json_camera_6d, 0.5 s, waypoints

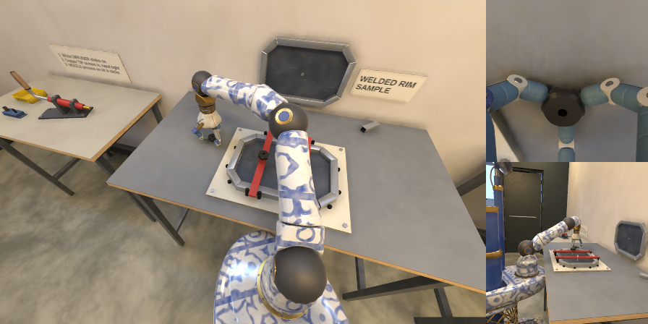R -130 -98 805, 0 64 77, -56 -64 53, 35, tips 0 -30 133, 21 12 132, -21 11 131. Base. Camera 562, 0 -64 -77
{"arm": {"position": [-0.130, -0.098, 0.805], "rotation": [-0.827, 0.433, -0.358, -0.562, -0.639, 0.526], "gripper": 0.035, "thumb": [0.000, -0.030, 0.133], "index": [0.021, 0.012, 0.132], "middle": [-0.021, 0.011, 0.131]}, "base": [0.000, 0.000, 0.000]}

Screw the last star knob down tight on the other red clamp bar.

{"arm": {"position": [-0.129, -0.114, 0.786], "rotation": [-0.825, 0.436, -0.360, -0.565, -0.637, 0.525], "gripper": 0.020, "thumb": [0.000, -0.026, 0.131], "index": [0.015, 0.009, 0.129], "middle": [-0.015, 0.009, 0.129]}, "base": [0.000, 0.000, 0.000]}
